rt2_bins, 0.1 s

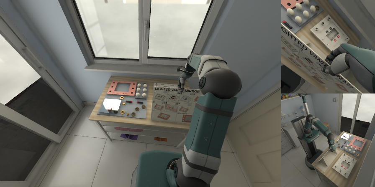R 573 -63 1013, -60 -1 -80, 80 2 -60, 14, tips 15 33 125, 21 61 126, 4 62 125. Base. Head 7 47. Camera 19 183 1534, 67 8 -73, 12 -99 0

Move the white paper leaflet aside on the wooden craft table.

0 127 128 127 128 128 128 243 128 129 128 128 126 128 128 126 128 128 128 128 128 128
